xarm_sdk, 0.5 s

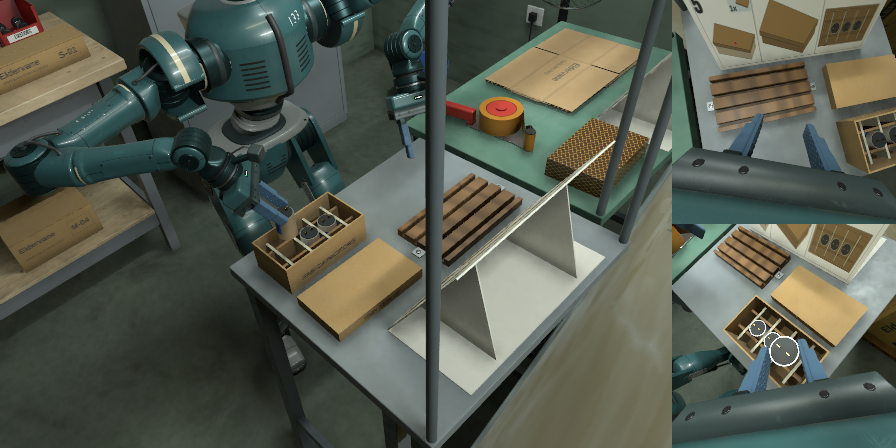R 391 -210 159, 34 50 -80, 82 -57 0, 38. L 455 119 160, 46 -18 -87, -36 -93 0, 56. Base. Camera 1147 -584 890, -61 40 -69, 63 77 -11
right.set_servo_cartesian([391.3, -209.6, 159.0, -179.8, -37.0, 55.3])
right.set_gripper_position(297)
left.set_servo_cartesian([454.6, 118.6, 159.8, -179.9, -29.5, -21.3])
left.set_gripper_position(436)
base.move(0.0, 0.0, 0.0)

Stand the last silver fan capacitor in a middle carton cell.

right.set_servo_cartesian([389.9, -209.2, 146.5, -180.7, -36.3, 55.8])
right.set_gripper_position(220)
left.set_servo_cartesian([454.4, 118.3, 160.0, -179.9, -29.5, -21.3])
base.move(0.0, 0.2, 0.0)
